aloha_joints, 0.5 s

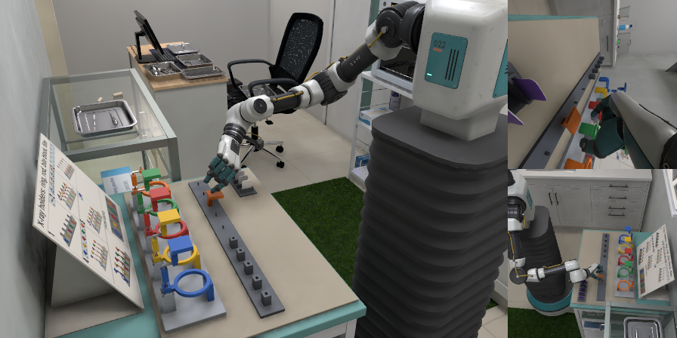R joints -6 48 104 81 -43 -100, 479 -367 85, 73 -11 -68, 17 98 2, 28, tips 15 17 125, 15 77 125, 7 43 74, -10 40 66, -22 39 59. Torso joints 448. Base. Camera 916 563 686, -46 -75 -48, -85 53 -1
[-0.109, 0.835, 1.809, 1.408, -0.748, -1.751, 0.30, 0.015, 0.017, 0.125, 0.015, 0.077, 0.125, 0.007, 0.043, 0.074, -0.010, 0.040, 0.066, -0.022, 0.039, 0.059, 0.448, 0.000, 0.000, 0.000]

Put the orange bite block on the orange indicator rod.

[-0.130, 0.794, 1.760, 1.465, -0.692, -1.908, 0.30, 0.015, 0.017, 0.125, 0.015, 0.077, 0.125, 0.007, 0.043, 0.074, -0.010, 0.040, 0.066, -0.021, 0.039, 0.059, 0.448, 0.000, 0.000, 0.000]
